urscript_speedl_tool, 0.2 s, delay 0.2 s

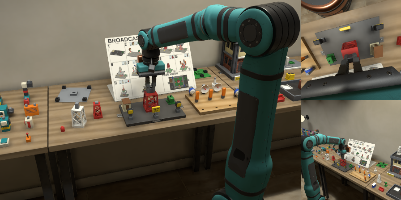R -1 598 1189, 0 100 0, -96 0 -27, 13. Camera 707, 0 48 88, 100 0 0

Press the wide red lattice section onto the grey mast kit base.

speedl(in_tool([0.002, 0.001, -0.001, 0.00, 0.00, 0.00]), a=5)
rq_move(190)
